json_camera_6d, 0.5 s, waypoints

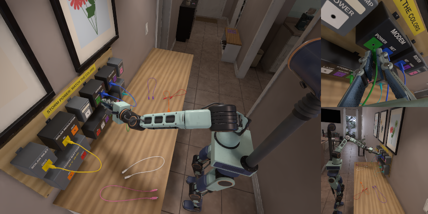R -304 -23 870, -73 -33 60, 16 -93 -32, 10. Base. Camera 992, 7 -70 -71
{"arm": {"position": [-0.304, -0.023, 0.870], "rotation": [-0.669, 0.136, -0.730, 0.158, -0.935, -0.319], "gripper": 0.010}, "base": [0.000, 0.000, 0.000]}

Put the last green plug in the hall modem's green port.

{"arm": {"position": [-0.316, -0.026, 0.872], "rotation": [-0.665, 0.127, -0.736, 0.172, -0.933, -0.317], "gripper": 0.000}, "base": [0.000, 0.000, 0.000]}
